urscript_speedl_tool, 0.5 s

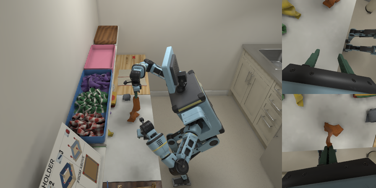R -24 1089 1340, 2 100 -6, -17 6 98, 3. L 42 1157 971, -5 91 42, 99 0 13, 60. Base. Camera 1348, 1 62 78, 100 -2 0

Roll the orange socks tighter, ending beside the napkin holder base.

speedl(in_tool([0.001, 0.052, 0.041, 0.11, -0.01, 0.00]), a=5) # right
rq_move(243) # right
speedl(in_tool([0.000, 0.000, 0.000, 0.00, 0.00, 0.00]), a=5) # left
rq_move(116) # left
set_base([0.000, 0.000, 0.000])
